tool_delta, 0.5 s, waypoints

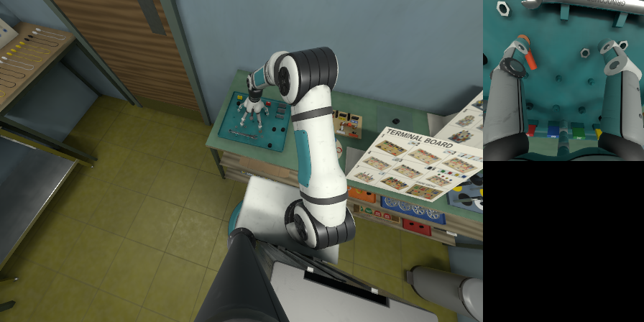R 66 788 584, 0 100 0, -45 0 89, 158, tips 0 -90 147, 85 -27 146, 53 72 146, -53 73 147, -85 -28 146. Base. Camera 818, 0 93 36, 100 0 0

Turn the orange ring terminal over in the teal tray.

R500500475t500499499i500500500m500500500r500500499l500500500 B500500500
